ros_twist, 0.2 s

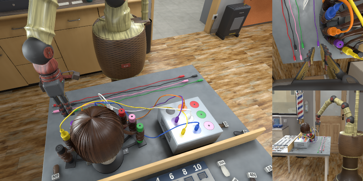R 579 -315 128, 7 -1 -100, 100 4 7, 22. Base. Camera 1037 -115 674, -66 14 -74, 23 97 -2

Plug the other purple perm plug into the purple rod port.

twist: {linear: {x: 0.002, y: -0.005, z: -0.096}, angular: {x: 0.00, y: 0.00, z: 0.00}}
gripper: {position: 0.022}
cmd_vel: {linear: {x: 0.000, y: 0.000}, angular: {z: 0.00}}
